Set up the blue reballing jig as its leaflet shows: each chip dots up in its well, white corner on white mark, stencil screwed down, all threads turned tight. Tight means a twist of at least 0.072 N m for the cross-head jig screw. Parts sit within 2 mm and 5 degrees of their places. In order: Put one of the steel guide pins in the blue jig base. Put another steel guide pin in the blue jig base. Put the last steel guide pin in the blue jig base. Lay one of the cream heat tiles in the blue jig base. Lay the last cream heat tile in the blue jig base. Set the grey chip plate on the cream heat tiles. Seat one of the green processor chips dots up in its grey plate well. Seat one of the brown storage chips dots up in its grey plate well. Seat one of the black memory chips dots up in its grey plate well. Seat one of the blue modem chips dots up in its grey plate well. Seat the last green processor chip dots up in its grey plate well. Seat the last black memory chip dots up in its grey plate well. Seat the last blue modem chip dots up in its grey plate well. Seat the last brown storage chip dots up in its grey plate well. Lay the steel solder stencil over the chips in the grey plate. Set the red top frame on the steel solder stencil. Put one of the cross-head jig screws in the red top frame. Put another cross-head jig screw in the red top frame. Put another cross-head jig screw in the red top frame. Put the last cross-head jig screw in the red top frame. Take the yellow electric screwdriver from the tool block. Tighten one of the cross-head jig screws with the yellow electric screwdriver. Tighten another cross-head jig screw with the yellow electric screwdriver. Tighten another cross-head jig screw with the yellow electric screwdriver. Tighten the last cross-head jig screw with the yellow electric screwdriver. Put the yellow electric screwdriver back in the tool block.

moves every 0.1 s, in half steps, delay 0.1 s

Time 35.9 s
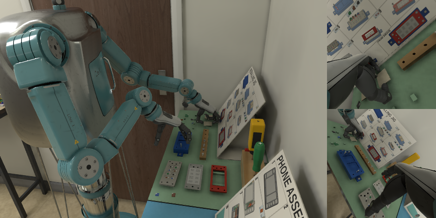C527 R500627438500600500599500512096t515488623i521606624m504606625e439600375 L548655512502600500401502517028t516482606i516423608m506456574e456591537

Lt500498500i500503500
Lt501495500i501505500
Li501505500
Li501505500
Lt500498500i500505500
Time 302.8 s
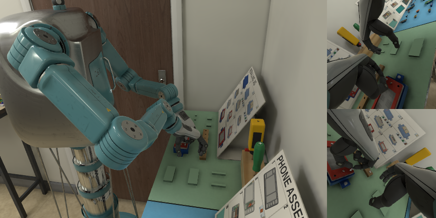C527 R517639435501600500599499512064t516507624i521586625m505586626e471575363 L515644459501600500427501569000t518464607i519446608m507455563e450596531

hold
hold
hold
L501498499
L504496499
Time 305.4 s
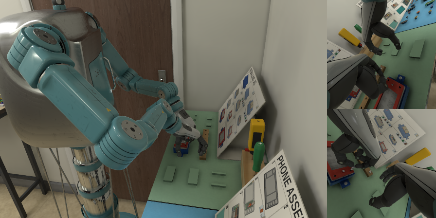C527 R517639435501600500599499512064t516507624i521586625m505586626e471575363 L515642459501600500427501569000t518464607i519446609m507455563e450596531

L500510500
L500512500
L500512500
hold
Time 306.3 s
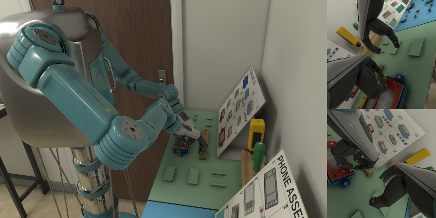C527 R517639435501600500599499512064t516507624i521586625m505586626e471575363 L515645459501600500427501569000t518464607i519446609m507455563e450596530

L500492500
L500494500
Lt501495497i501506496
hold
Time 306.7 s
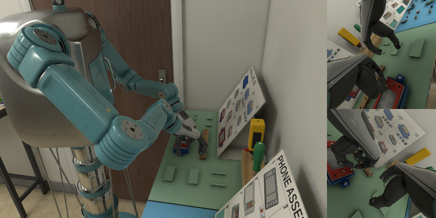C527 R517639435501600500599499512064t516507624i521586625m505586626e471575363 L515643459501600500427501569000t518464607i519446609m507455563e450596530

hold
hold
hold
L500506500
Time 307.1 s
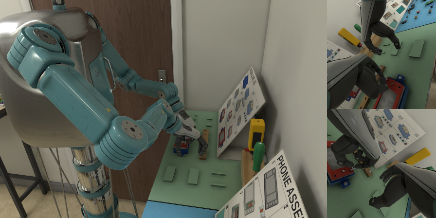C527 R517639435501600500599499512064t516507624i521586625m505586626e471575363 L515643459501600500427501569000t518464607i519446608m507455563e450596531

L500510500
L500512500
L500512500
L500508500
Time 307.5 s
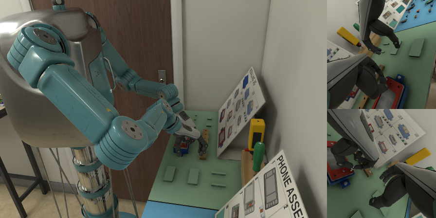C527 R517639435501600500599499512064t516507624i521586625m505586626e471575363 L515644459501600500427501569000t518464607i519446608m507455563e450596530

hold
hold
L501504499
L501508499
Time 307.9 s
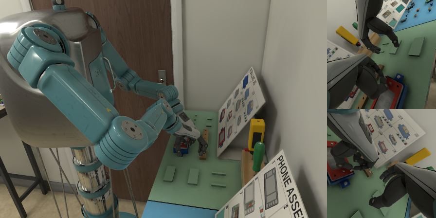C527 R517639435501600500599499512064t516507624i521586625m505586626e471575363 L515645459501600500427501569000t518464607i519446608m507455563e450596530

L501508499
L500508500
L500506500
hold
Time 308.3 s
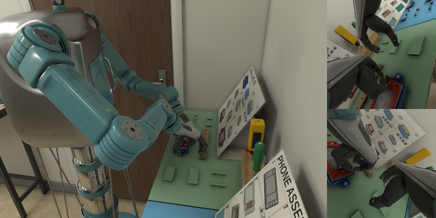C527 R517639435501600500599499512064t516507624i521586625m505586626e471575363 L516647459501600500427501569000t518464607i519446608m507455563e450596529

Lt500493497
hold
Lt500494497
Lt500497498i500503498
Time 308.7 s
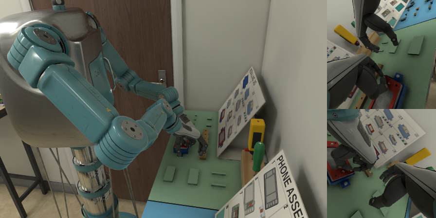C527 R517639435501600500599499512064t516507624i521586625m505586626e471575363 L515647459501600500427501569000t518464607i519446608m507455563e450596530

Lt501500500i500501500
Lt500501500i500499500
Lt500502500i500498500
Lt500503500i500497500
Lt500503500i499496500
Lt500504500i499493500m500501505
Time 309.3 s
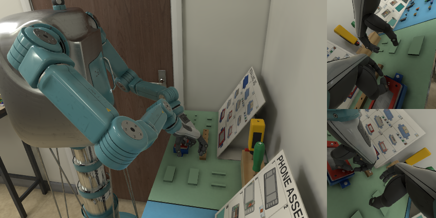C527 R517639435501600500599499512064t516507624i521586625m505586626e471575363 L515647459501600500427501569002t518467607i519444608m507455563e450596529

Lt500501500m500502507
Lm500502508
Lm500500506
L500492500
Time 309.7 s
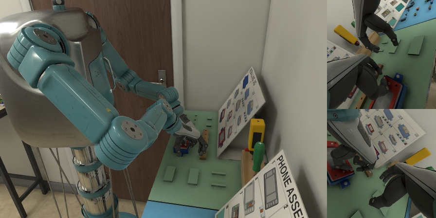C527 R517639435501600500599499512064t516507624i521586625m505586626e471575363 L515647459501600500427501569007t518469607i518438608m507457570e450596529

L500478500m500500502
L511474508
L528484520
L553494532
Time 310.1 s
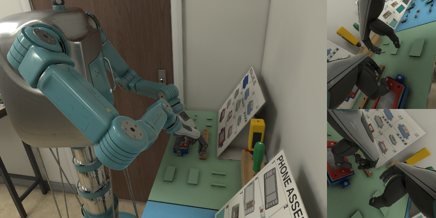C527 R517639435501600500599499512064t516507624i521586625m505586626e471575363 L516644459501600500427501569007t518469607i518437608m507457574e451596530

L572498543m500500501
L578500549
L571502545
L550510532500498500500
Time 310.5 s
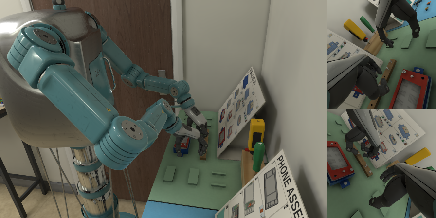C527 R517639435501600500599499512064t516507624i521586625m505586626e471575363 L530643468500600500427500569007t518469607i518437608m507457574e458591532

L524522515
L510522504
L501512501
hold
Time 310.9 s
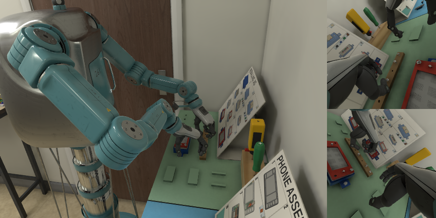C527 R517639435501600500599499512064t516507624i521586625m505586626e471575363 L537647472500600500427500568007t518469607i518437608m507457574e462588530

hold
hold
L500510500
L501520499
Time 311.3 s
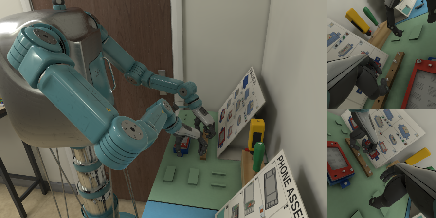C527 R517639435501600500599499512064t516507624i521586625m505586626e471575363 L537647472500600500427501568007t518469607i518437608m507457574e462588530

L500524497
L500520500
L500514500
hold
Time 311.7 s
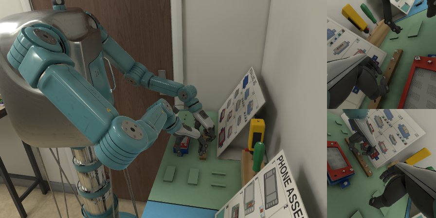C527 R517639435501600500599499512064t516507624i521586625m505586626e471575363 L537651472500600500427500568007t518469607i518437608m507457574e462589528

hold
hold
Lt500495500i501505500
hold
Li500505500
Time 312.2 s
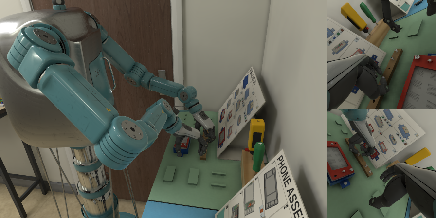C527 R517639435501600500599499512064t516507624i521586625m505586626e471575363 L537652472500600500427501568003t518466607i518440608m507457574e462589528

Li500505500
Li500505500
Lt500499500i501505500
Lt500501499i500501499
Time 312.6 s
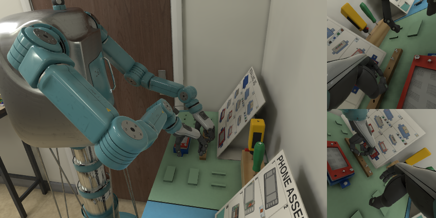C527 R517639435501600500599499512064t516507624i521586625m505586626e471575363 L537652472500600500427501568000t517464607i519445608m507457574e462589528

Lt501498498i501502498m500500498
Lt501496497i501504497m500500497
Lt501495497m500500497
L499492499t501494497i501506497m500500497
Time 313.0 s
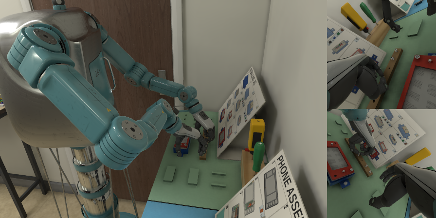C527 R517639435501600500599499512064t516507624i521586625m505586626e471575363 L537652472500600500427500568000t518465606i519446608m507457572e462589528

L499478499m500500497
L496462504t500494497m500500497
L490448513m500500497
L473452530
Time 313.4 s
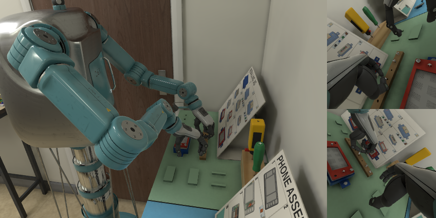C527 R517639435501600500599499512064t516507624i521586625m505586626e471575363 L536646472501600500427501568000t518465607i519446608m507457568e462589530

L449468551m500500497
L438486563
L441498560m500500497
L456508544
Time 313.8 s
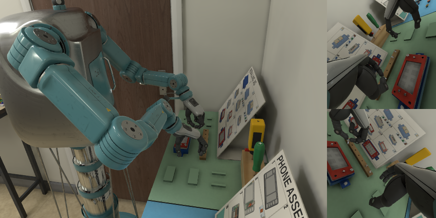C527 R517638435501600500599499512064t516507624i521586625m505586626e471575363 L526640483501600500427501568000t518464607i519446608m507457565e454590543

L478518523
L493520507t501494497m500499499
L499512501
L499504499
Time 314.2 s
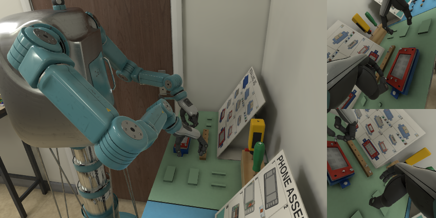C527 R517639435501600500599499512064t516507624i521586625m505586626e471575363 L522643487501600500427501568000t518465607i519446608m507456563e448590549

hold
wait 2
L499500501
L499504501
L499510501
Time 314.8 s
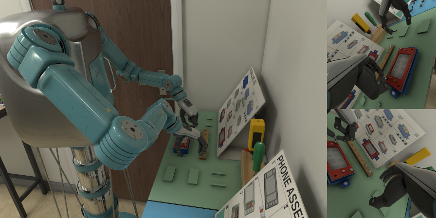C527 R517639435501600500599499512064t516507624i521586625m505586626e471575363 L522644487500600500427501568000t518465607i519446608m507456563e448590549

L499512499
L499510499
L500506500
hold
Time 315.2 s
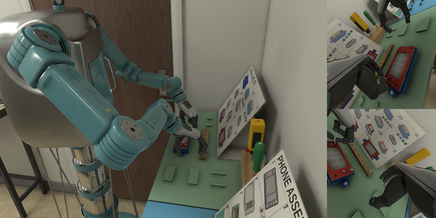C527 R517639435501600500599499512064t516507624i521586625m505586626e471575363 L521646487500600500427500568000t518465607i519446608m507456563e448591548

hold
hold
L501504499
L504508499
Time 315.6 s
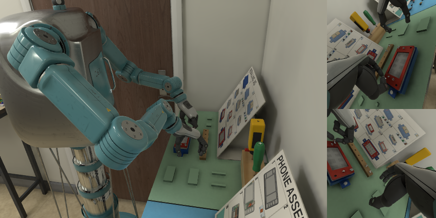C527 R517639435501600500599499512064t516507624i521586625m505586626e471575363 L521646487500600500427500568000t518465607i519446608m507456563e448591548

L504508499
L504506499
L501504499
hold
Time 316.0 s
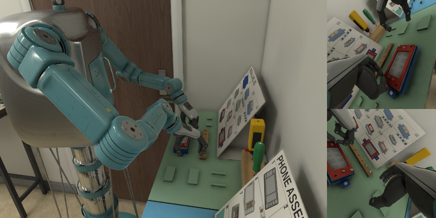C527 R517639435501600500599499512064t516507624i521586625m505586626e471575363 L522648487500600500427500568000t518465607i519446608m507456563e448591547

hold
R501488499 Lt500497498i500503498
R501476493500502500500 L501498499t500499500i500501500
R506480475500512500500 L501486499t500501500i500499500
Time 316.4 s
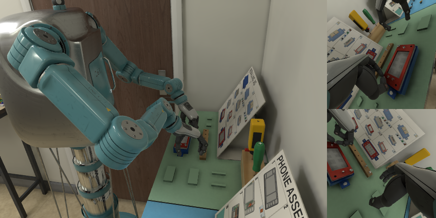C527 R517637435501600500599499511064t516507624i521586625m505586626e471575363 L522648487500600500427500568000t518465607i519446608m507456563e448591547

R511492455500520500500 L501474496t500502500i500498500
R512498450500522500500 L507476482t500504500i499494500m500500502
R512500456500520500500 L515486462t500505501i499492500m500501506
R508500474500512500500 L525494438t500502500m500502507
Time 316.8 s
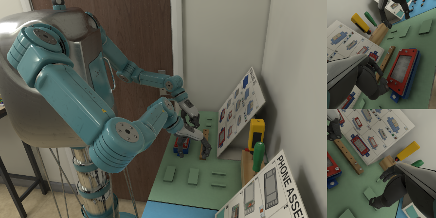C527 R519635426501600500600499498064t516507624i521586625m505586626e469573359 L523643484500600500427501568004t518468607i519442608m507456564e449591547

L532498419m500501507
L533500409m500499505
L533500409
L529502419m499499502
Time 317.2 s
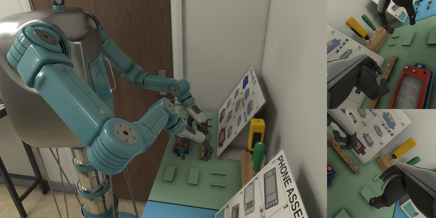C527 R519635424500600500600500495064t516507624i521586625m505586626e469573358 L529643467500600500427500568007t518469607i518437608m507457573e457591533

L524506436
L514516463m500500501
L506522486
L501518499
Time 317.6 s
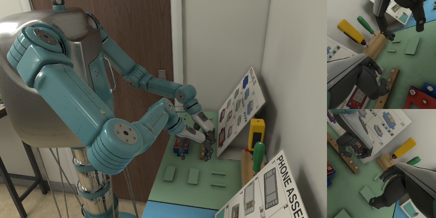C527 R519635424501600500600499495064t516507624i521586625m505586626e469573358 L534645456500600500427500568007t518469607i518437608m506456574e463589520

hold
hold
hold
L499510501
L499520501
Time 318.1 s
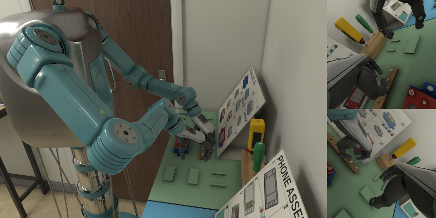C527 R519635424501600500600499495064t516507624i521586625m505586626e469573358 L534647456500600500427500568007t518469607i518437608m506456574e462590519

L499524499
L501520499
L500512500
hold
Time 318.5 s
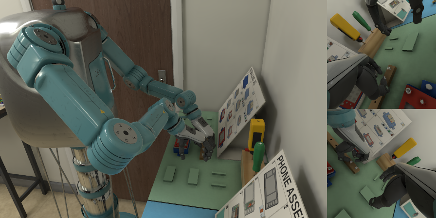C527 R519635424501600500600499495064t516507624i521586625m505586626e469573358 L534651456500600500427500568007t518469607i518437608m506456574e462590518

hold
hold
Lt500495500i500505500
hold
Li500505500
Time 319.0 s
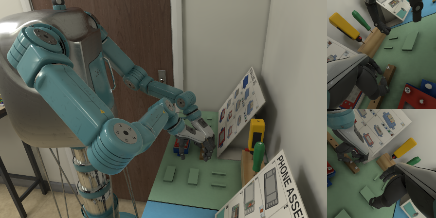C527 R519635424501600500600499495064t516507624i521586625m505586626e469573358 L534652456500600500427500568006t518468607i518438608m506456574e462590518

Li501506500
Lt500499500
Lt500499499i501506499
L500502500t500501499i500502499
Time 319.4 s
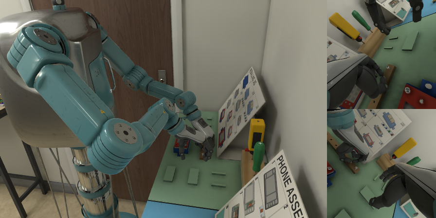C527 R519635424501600500600499495064t516507624i521586625m505586626e469573358 L534652456500600500427501568000t518464607i519445609m506456574e462590518

Lt500498498i500503498m500500499
Lt501495497i501504497m500500497
L500500500
L500492500t501493497i501506497m500500497
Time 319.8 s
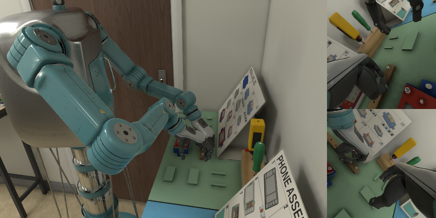C527 R519635424501600500600499495064t516507624i521586625m505586626e469573358 L534652456500600500427500568000t518465606i519446608m507456573e462590518

L500480500m500500497
L496464501m500500497
L490448501m500500497
L469450506e489504537
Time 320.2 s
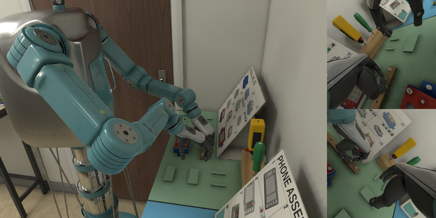C527 R519635424501600500600499495064t516507624i521586625m505586626e469573358 L533648456500600500427501568000t518465607i519447608m507456569e462590519

L441464512m500500497e469516548
Re504494499 L417480516
L405492519m500500497
L408500516
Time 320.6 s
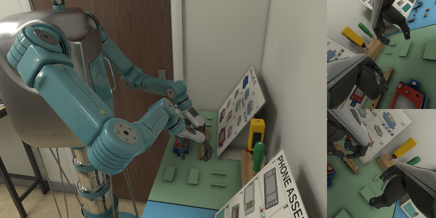C527 R519635424500600500600500495064t516507624i521586625m505586626e469573357 L522640458501600500427501568000t518465607i519447608m507456566e456593528

L422506513
L449512509m500499498
L476524504
L493524501
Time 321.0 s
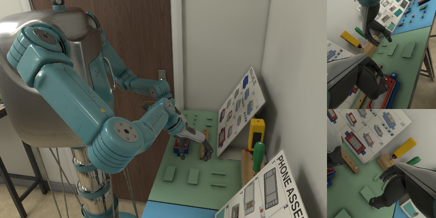C527 R519635424501600500600499495064t516507624i521586625m505586626e469572357 L506640461501600500427501568000t518465607i519447608m507456563e445597536

L500512500
hold
hold
hold
L499500499
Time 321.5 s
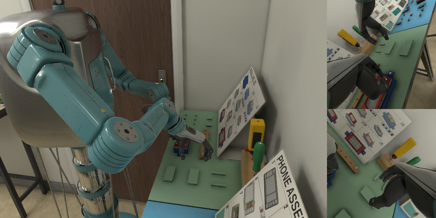C527 R519635424501600500600499495064t516507624i521586625m505586626e469572358 L505643461500600500427501568000t518465607i519447608m507455562e443597536

hold
L499504499
L500508500
L500510500
L500510500
hold
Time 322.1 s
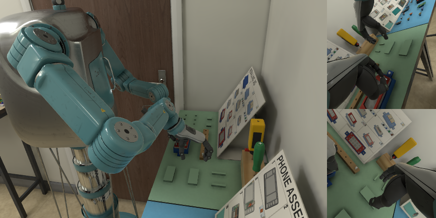C527 R519635424501600500600499495064t516507624i521586625m505586626e469572358 L505645461500600500427500568000t518465607i519447608m507455562e443598535

hold
hold
L501504499
L503508497
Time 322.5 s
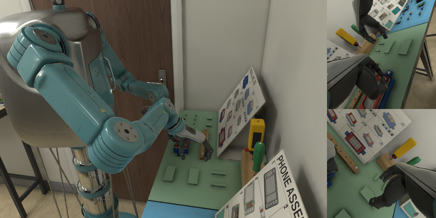C527 R519635424501600500600499495064t516507624i521586625m505586626e469572358 L505646461500600500427501568000t518465607i519447608m507455562e443598535

L504508499
L503508500
hold
hold
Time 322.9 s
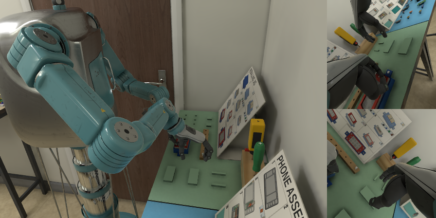C527 R519635424501600500600499495064t516507624i521586625m505586626e469572358 L506647461500600500427500568000t518465607i519447608m507455562e443598535

hold
R500484497 Lt500497498i500503498
R501470490500502500500 L501496499t500501500i500501500
R505474466500508500500 L501484499i500499500
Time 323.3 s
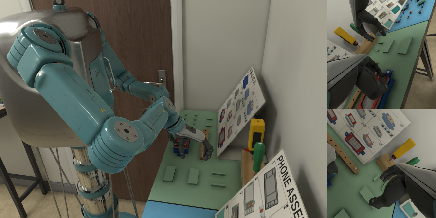C527 R519633424501600500600499495064t516507624i521586625m505586626e469572357 L506647461500600500427500568000t518465607i519447608m507455562e443598535

R508486443500512500500 L507472496t500502500i500498500
R510496439500512500500 L527478487t500505500i499492500m500501503
R510500450500508500500 L551488474t500505501i499491500m500502507
R505500472 L575498464t500502500m500501509
